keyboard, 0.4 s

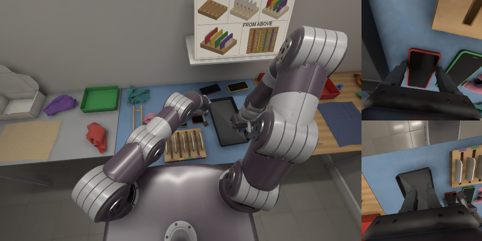R 268 691 341, 0 100 1, -99 0 -12, 25. L 102 853 520, -3 97 26, -99 0 -12, 75. Base. Head -3 60. Camera 1673, 0 87 50, 100 0 0

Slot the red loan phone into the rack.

L> f4
